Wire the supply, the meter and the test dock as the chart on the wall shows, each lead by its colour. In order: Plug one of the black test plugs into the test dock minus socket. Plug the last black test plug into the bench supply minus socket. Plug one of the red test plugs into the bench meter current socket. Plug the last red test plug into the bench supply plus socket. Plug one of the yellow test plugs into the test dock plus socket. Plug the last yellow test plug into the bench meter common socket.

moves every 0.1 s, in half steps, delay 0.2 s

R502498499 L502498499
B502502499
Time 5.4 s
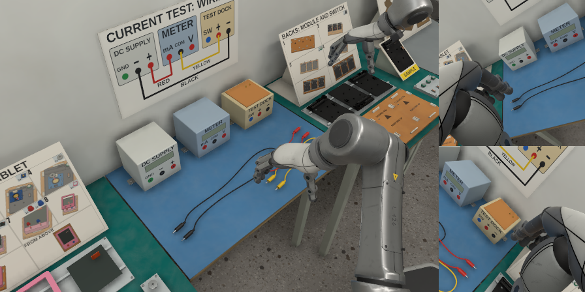C545 R595656494500600500415500553104t509490633i525612635m507613635r489613631e685637523 L533658382500600500584500447104t509510633i525388635m506387635r489387631e564655293

B506508496
B512516491
B518525487
B523532483
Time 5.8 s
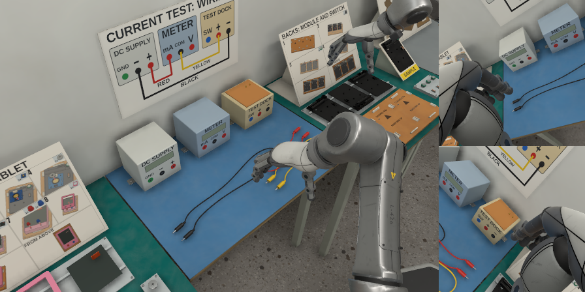C545 R594655494500600500416500554104t509490633i525612635m507613635r489613631e684637523 L532658383500600500584500446104t509510633i525388635m506387635r489387631e562655294

B529539479
B534545476
B537549473
B540553471
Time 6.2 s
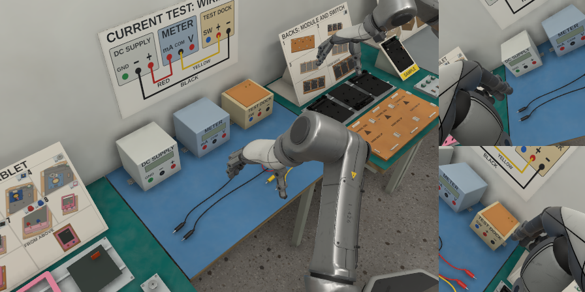C545 R583656493500600500419500558104t509490633i525612635m507613635r489613631e676637518 L516658386500600500581500441104t509510633i525388635m506387635r489387631e544655295

B542555470
B542556470
B542556469
B542555470
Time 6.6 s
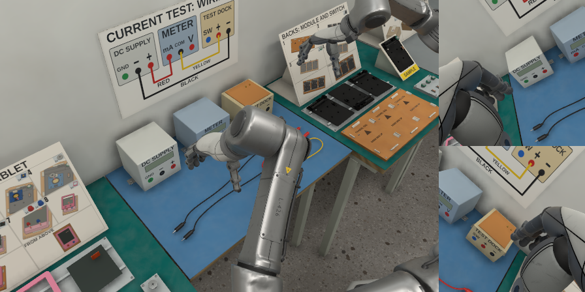C545 R567656493500600500424500565104t509490633i525612635m507613635r489613631e663637510 L491658392500600500576500435104t509510633i525388635m506387635r489387631e512655299

B540553472
B536549474
B532543476
B528537480
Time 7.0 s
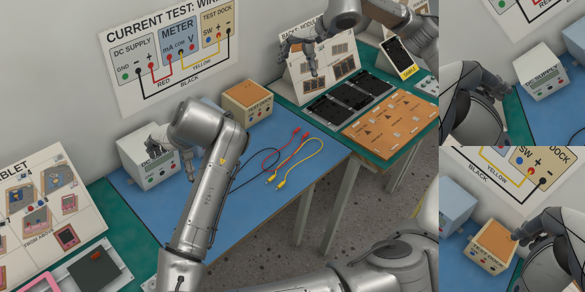C545 R551656495500600500430500571104t509490633i525612635m507613635r489613631e648637503 L466659400500600500570500429104t509510633i525388635m506387635r489387631e480655306

R509498500 B523531483
B517523487
B511515492
B505507497
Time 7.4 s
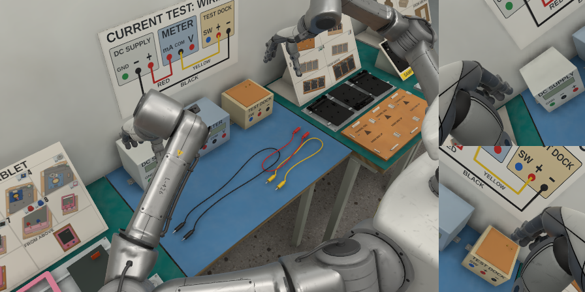C545 R542656496500600500434500575104t509490633i525612635m507613635r489613631e638637499 L451658407500600500566500425104t509510633i525388635m506387635r489387631e457655313

hold
L506496499
hold
hold
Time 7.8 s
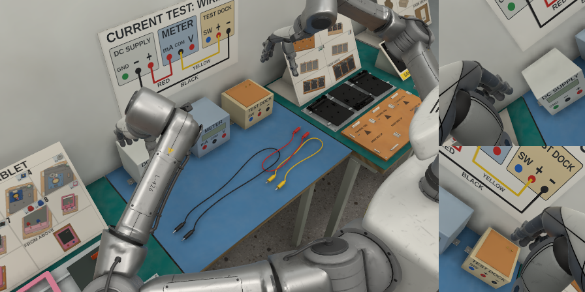C545 R540655497500600500435500576104t509490633i525612635m507613635r489613631e635637498 L449658408500600500565500424104t509510633i525388635m506387635r489387631e452655314

hold
hold
hold
hold
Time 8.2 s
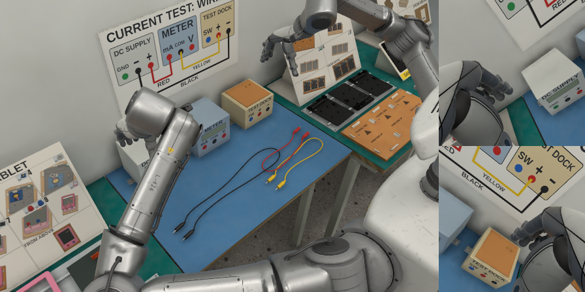C545 R540656497500600500435500576104t509490633i525612635m507613635r489613631e635637498 L449658408500600500565500424104t509510633i525388635m506387635r489387631e452655314

L500498500501502502500
L497496503502504505500
L493494510502510510500
L487490515504516518500e500498500
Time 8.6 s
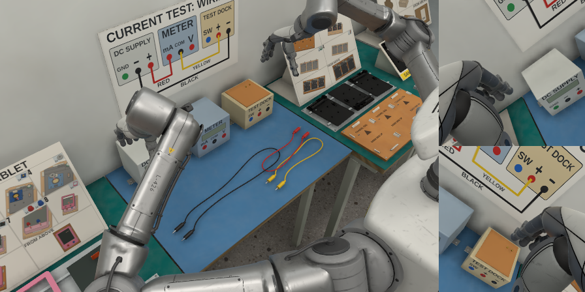C545 R540656497500600500435500576104t509490633i525612635m507613635r489613631e635637498 L448658409499600500564501423104t509510633i525388635m506387635r489387631e452655314

L480486520505522526500e499490494
L476480524506528534500e501494493
L471476528505534541500e499494492
L466470532506538552500e501492487
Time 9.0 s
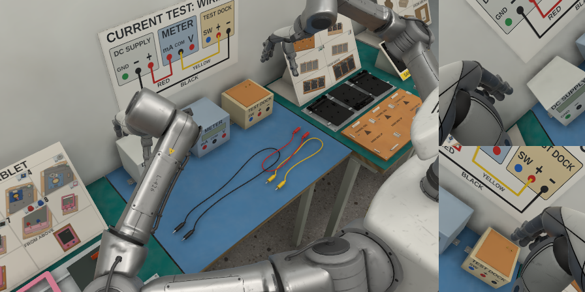C545 R540656497500600500435500576104t509490633i525612635m507613635r489613631e635637498 L444656412485599503553511416104t509510633i525388635m506387635r489387631e452654314

L465464535503542562500e502488484
L465456535501546572500e502492486
L468448536498550584500e502494479
L474444535494552595500e503492477
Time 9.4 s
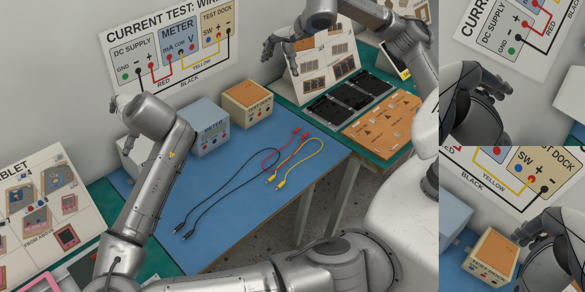C545 R540656497500600500435500576104t509490633i525612635m507613635r489613631e635637498 L434648421445582516513527405104t509510633i525388635m506387635r489387631e453651310

L487440534491552603500e505488476
L502438534486554613500e506488478
L519442533484554623500e506492480
L537448530481552631500e506488473
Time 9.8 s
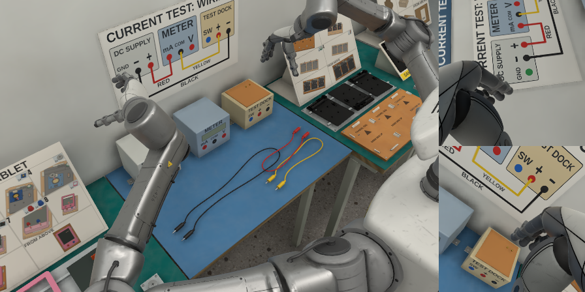C545 R540656497500600500435500576104t509490633i525612635m507613635r489613631e635637498 L429636429415539536467514407104t509510633i525388635m506387635r489387631e453648307

L540454515477544637500e509482470
L522454495473530643500e512472464
L503462477471518648500e516470458
L498476466467510652500
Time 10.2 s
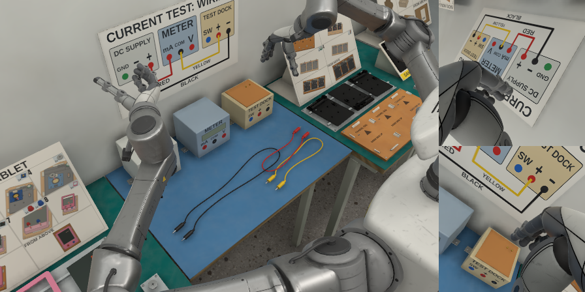C545 R540656497500600500435500576104t509490633i525612635m507613635r489613631e635637498 L436621434435461566457448427104t509510633i525388635m506387635r489387631e456643298

L500500461461508650500
L502526460455510646500
L500554456448512639500
L498580446443516632500
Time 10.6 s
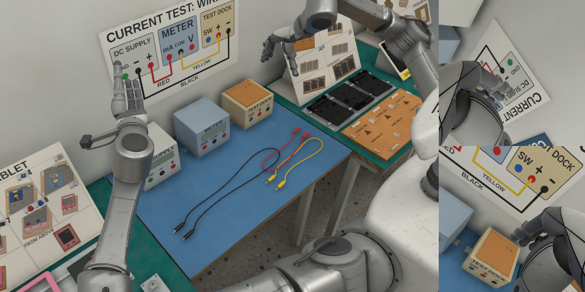C545 R540656497500600500435500576104t509490633i525612635m507613635r489613631e635637498 L439620428498445584531420448104t509510633i525388635m506387635r489387631e461635288

L492600432437522624500
L483620418431524611500e534472454
L475624404431526601500e536468458
L468620392431528587500
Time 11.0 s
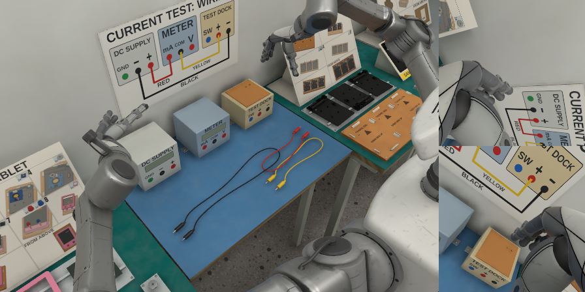C545 R540656497500600500435500576104t509490633i525612635m507613635r489613631e635637499 L439639417535497594581451468104t509510633i525388635m506387635r489387631e466631280

L463614385432526574500
L461604382435524561500
L464586385441522550500
L468570394447520539500
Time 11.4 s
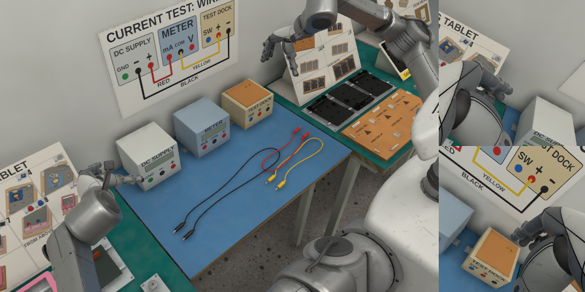C545 R540656497500600500435500576104t509490633i525612635m507613635r489613631e635637498 L431667393533561572593490466104t509510633i525388635m506387635r489387631e475625271

L475552408456518530500
L481538427466514522500
L486524449476508515500
L494512472485504506500
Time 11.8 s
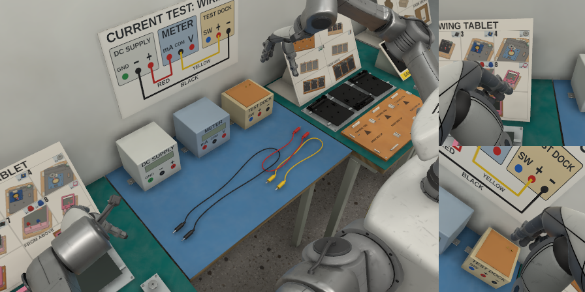C545 R540656497500600500435500576104t509490633i525612635m507613635r489613631e635637498 L424683371521588542589500455104t509510633i525388635m506387635r489387631e480621266

hold
L504498498
hold
hold
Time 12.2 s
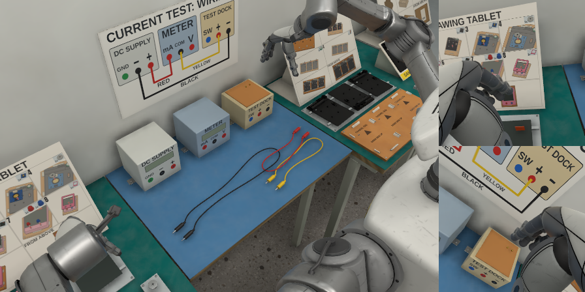C545 R540656497500600500435500576104t509490633i525612635m507613635r489613631e635637498 L423686365518593533588500452104t509510633i525388635m506387635r489387631e482620265

hold
hold
L504494500
hold
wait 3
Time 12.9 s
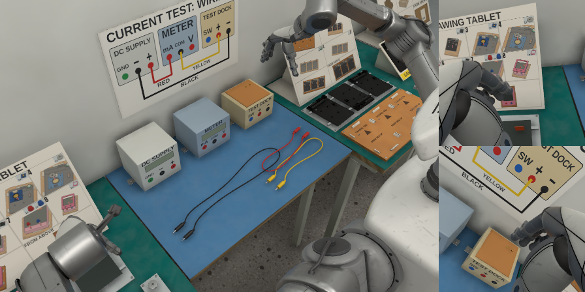C545 R540656497500600500435500576104t509490633i525612635m507613635r489613631e635637498 L423686365518593533588500452104t509510633i525388635m506387635r489387631e482620265

Li498500500m499509500r500503500
Li496500500m499532493r499527500
Li493500500m499556471r499558481
Li493500500m501552453r500563454
Lm502532454r501540446
Lr502514463
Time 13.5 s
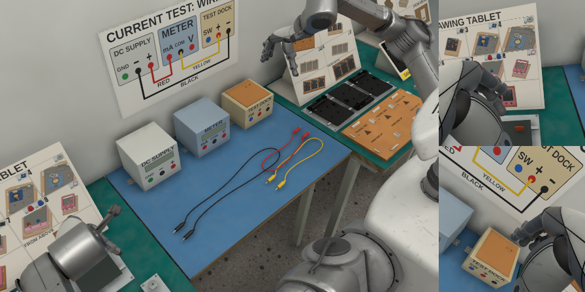C545 R540656497500600500435500576104t509490633i525612635m507613635r489613631e635637498 L423686365518593533588500453083t509510633i519388635m505433619r487431623e482620265

hold
Lm500501497r501501493
Lr500499495
hold
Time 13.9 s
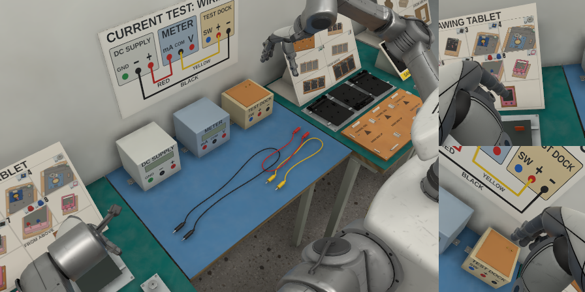C545 R540656497500600500435500576104t509490633i525612635m507613635r489613631e635637498 L423686365518593533588500453073t509510633i516388634m507453581r489457576e482620265

hold
Ri499500500m500497500
Ri497500500m499479497r499486501
Ri494500500m499449481r499458493
Ri493500499m500441454r500435464
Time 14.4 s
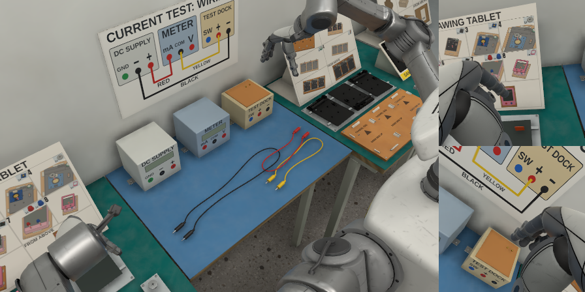C545 R540656497500600500435500576103t509490633i524612635m506607635r488610632e635637498 L423686365518593533588500453073t509510633i516388634m507453581r489456572e482620265

Rm501458451r501448445
Rm501484465r502473453
hold
Rm500500496r501499493
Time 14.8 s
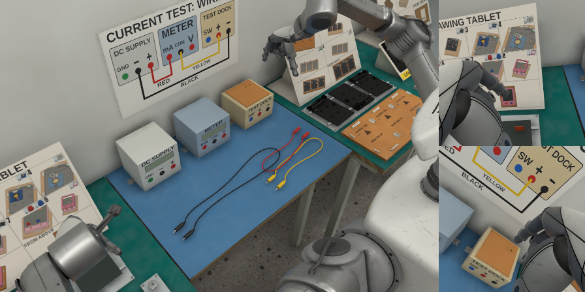C545 R540656497500600500435500576074t509490633i517612634m506548588r488545588e635637498 L423686365518593533588500453073t509510633i516388634m507453581r489456572e482620265

Rr500501494
hold
Rr500500497
hold
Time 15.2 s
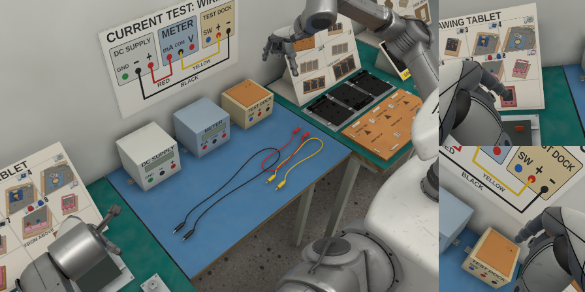C545 R540656497500600500435500576073t509490633i517612634m506547581r489543573e635637498 L423686365518593533588500453073t509510633i516388634m507453581r489456572e482620265

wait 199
R499504492t501505501i500492502
R490512483499500503500t501508501i499488502
R478522466497498503500t502511500i500486501
R469532450495498504500t502510500i500488499
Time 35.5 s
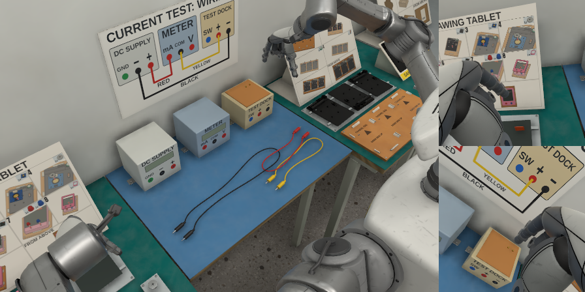C545 R539657495499600500435500576066t509494634i517605636m506547581r489543571e634638499 L423685365518593533588500453073t509510633i516388634m507453581r489456572e482620265

R458542435495498504500t502510500i500490496
R452548427496498506500t502510496i500490492
R449552424494496507500t502510493i499490490
R451550423494496507500t503510490i500491492
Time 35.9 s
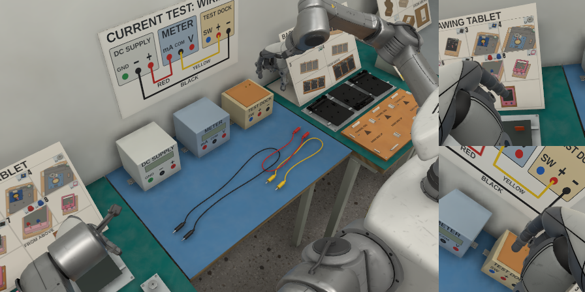C545 R530665482497600497434500575045t512507633i517590632m506547581r489543571e625642498 L423686365518593533588500453073t509510633i516388634m507453581r489456572e482620265

R452550425494498507500t502510492i500491496
R452550425494498507500t502510495i501490499e431540487
R451552423494498507500t501508498i501490500
R451552423494496507500i501494500
